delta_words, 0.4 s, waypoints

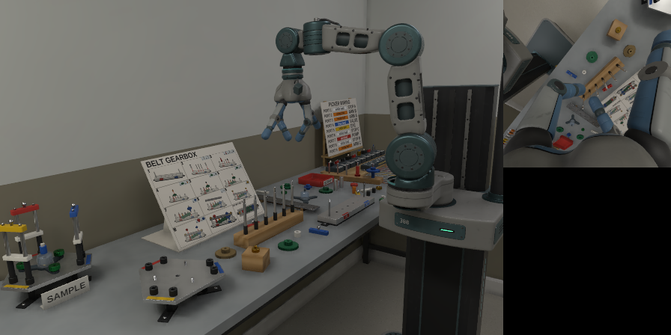R 115 157 1123, 0 100 0, -74 0 67, 16, tips 0 -17 157, 125 0 138, 0 18 158, -125 0 138. Base. Camera 492, -1 22 98, 100 4 0

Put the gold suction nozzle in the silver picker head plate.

R left 1 away 1 open 1t500500500i500500500m500499500r500500500 B512500513
